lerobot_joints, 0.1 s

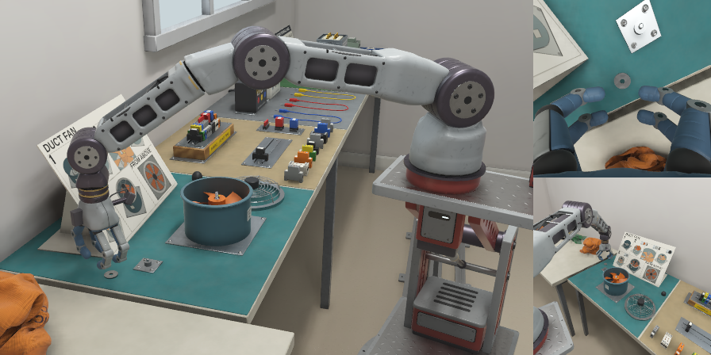R joints 50 73 50 0 57 -126, 714 -581 45, 0 0 -100, 25 97 0, 41, tips 19 -29 130, 18 29 131, -18 28 130, -18 -28 130. Torso joints 501. Base. Camera 1486 264 713, -80 -45 -40, -50 87 0
{"j1.pos": 50.3, "j2.pos": 72.8, "j3.pos": 50.3, "j4.pos": -0.1, "j5.pos": 56.7, "j6.pos": -125.6, "grip.pos": 33, "thumb_x.pos": 18.5, "thumb_y.pos": -28.6, "thumb_z.pos": 130.4, "index_x.pos": 18.4, "index_y.pos": 28.5, "index_z.pos": 130.5, "middle_x.pos": -18.4, "middle_y.pos": 28.2, "middle_z.pos": 130.2, "ring_x.pos": -18.4, "ring_y.pos": -28.1, "ring_z.pos": 130.4, "t1.pos": 501.2, "forward.pos": 0.0, "left.pos": 0.0, "turn_left.pos": 0.0}

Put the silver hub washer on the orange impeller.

{"j1.pos": 50.3, "j2.pos": 73.9, "j3.pos": 49.6, "j4.pos": -0.1, "j5.pos": 56.3, "j6.pos": -125.5, "grip.pos": 33, "thumb_x.pos": 18.5, "thumb_y.pos": -29.0, "thumb_z.pos": 130.5, "index_x.pos": 18.4, "index_y.pos": 27.8, "index_z.pos": 130.4, "middle_x.pos": -18.4, "middle_y.pos": 28.3, "middle_z.pos": 130.1, "ring_x.pos": -18.4, "ring_y.pos": -28.2, "ring_z.pos": 130.3, "t1.pos": 501.2, "forward.pos": 0.0, "left.pos": 0.0, "turn_left.pos": 0.0}
